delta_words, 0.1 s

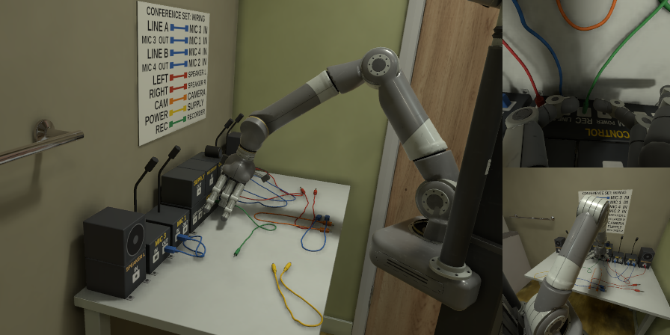R -49 537 1288, -31 95 6, -21 -1 -98, 22, tips 0 -24 158, 30 124 157, 0 22 160, -30 124 158. Camera 574, 2 30 95, 100 -7 0

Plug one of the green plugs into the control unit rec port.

R right 6 up 11 near 3 tipaway 0 open 1t500499501i500501499m500499500r500501499
